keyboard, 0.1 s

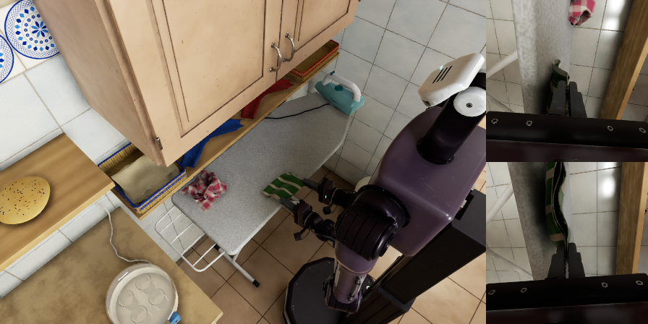R 243 1212 763, -79 18 59, -13 -98 13, 4. L 143 1212 674, -70 18 69, -13 -98 13, 4. Base. Camera 2140, -1 81 58, 100 2 0

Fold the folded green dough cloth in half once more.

R> a5 r10 w4 k2 l2 x4 L> a5 r11 w5 k2 l1 x4
